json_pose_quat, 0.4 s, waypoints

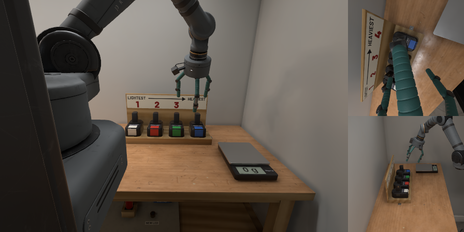R 570 -276 214, 40 -1 -92, -45 -87 -19, 128. Base. Camera -136 -176 363, 95 -2 -30, -2 -100 2
{"arm": {"position": [0.570, -0.276, 0.214], "rotation": [0.049, -0.947, 0.249, -0.198], "gripper": 0.128}, "base": [0.000, 0.000, 0.000]}

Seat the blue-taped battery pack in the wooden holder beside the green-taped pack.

{"done": true}
